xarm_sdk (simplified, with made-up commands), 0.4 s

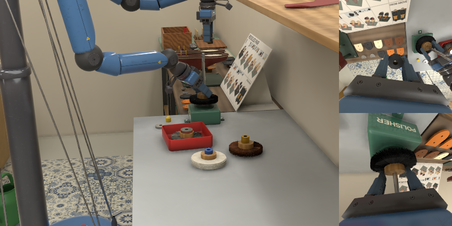R 599 -85 123, 69 17 -70, -24 97 0, 55. L 679 77 308, 0 0 -100, -54 -84 0, 38. Base. Camera -56 -1913 682, 25 91 -32, 96 -28 -4
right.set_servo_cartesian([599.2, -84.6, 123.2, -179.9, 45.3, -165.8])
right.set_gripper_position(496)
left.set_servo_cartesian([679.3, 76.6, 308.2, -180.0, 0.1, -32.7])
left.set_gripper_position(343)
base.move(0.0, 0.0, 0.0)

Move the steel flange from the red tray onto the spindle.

right.set_servo_cartesian([597.5, -85.4, 123.6, -179.9, 45.2, -165.7])
right.set_gripper_position(613)
left.set_servo_cartesian([679.5, 76.6, 308.2, -180.0, 0.1, -32.7])
left.set_gripper_position(258)
base.move(0.0, 0.1, 0.0)
